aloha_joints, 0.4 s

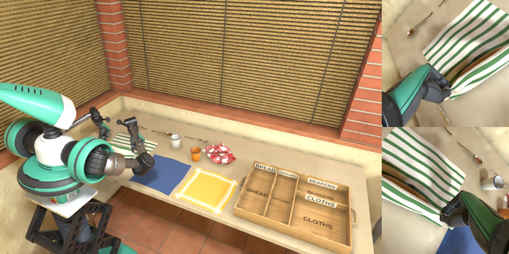R joints 55 16 -52 85 40 -99 50, 494 -30 883, -45 1 -89, 89 -2 -45, 0, tips 14 38 126, 21 51 126, 3 49 126, -12 47 122, -28 49 109. L joints 42 36 -33 95 45 -99 29, 491 221 882, -46 0 -89, -89 1 46, 0, tips 15 -36 124, 22 -49 125, 4 -49 125, -13 -47 122, -28 -49 109. Torso joints 283. Base. Camera -555 -961 1915, 76 37 -54, 44 -90 -1
[0.728, 0.630, -0.572, 1.653, 0.780, -1.726, 0.503, 0.00, 0.015, -0.036, 0.124, 0.022, -0.049, 0.125, 0.004, -0.049, 0.125, -0.013, -0.047, 0.122, -0.028, -0.049, 0.109, 0.954, 0.274, -0.914, 1.491, 0.695, -1.736, 0.868, 0.00, 0.014, 0.038, 0.126, 0.021, 0.051, 0.126, 0.003, 0.049, 0.126, -0.012, 0.047, 0.122, -0.028, 0.049, 0.109, 0.283, 0.000, 0.000, 0.000]

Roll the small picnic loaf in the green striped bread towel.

[0.868, 0.502, -0.638, 1.323, 0.775, -1.726, 0.394, 0.01, 0.016, -0.044, 0.122, 0.021, -0.043, 0.123, 0.004, -0.048, 0.125, -0.013, -0.047, 0.122, -0.028, -0.049, 0.109, 1.074, 0.171, -0.966, 1.124, 0.810, -1.658, 0.750, 0.00, 0.015, 0.050, 0.122, 0.020, 0.045, 0.124, 0.004, 0.046, 0.124, -0.012, 0.047, 0.122, -0.027, 0.050, 0.109, 0.283, 0.000, 0.000, 0.000]
